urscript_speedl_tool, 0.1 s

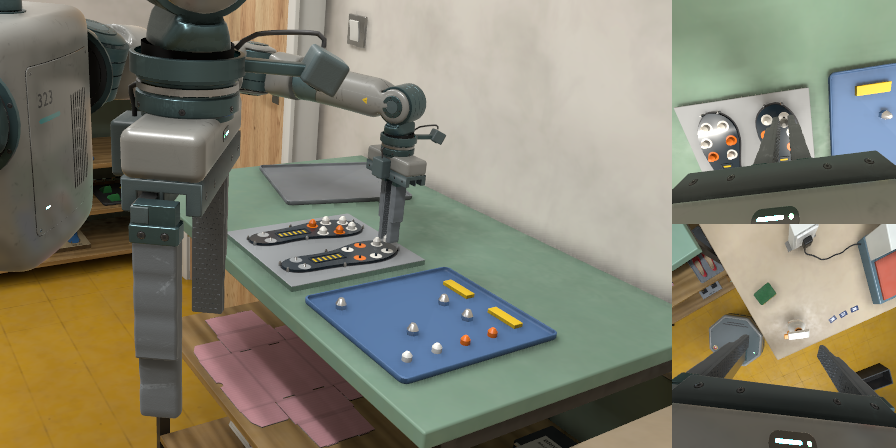R -86 274 470, 0 100 0, -5 0 -100, 128. L 142 542 1388, 0 100 0, 53 0 -85, 15. Base. Camera 595, 2 36 93, 100 -7 0

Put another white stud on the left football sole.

speedl(in_tool([0.000, 0.000, 0.000, 0.00, 0.00, 0.00]), a=5) # right
rq_move(0) # right
speedl(in_tool([-0.001, 0.000, 0.050, 0.00, 0.00, 0.00]), a=5) # left
rq_move(255) # left
set_base([0.000, 0.000, 0.00])
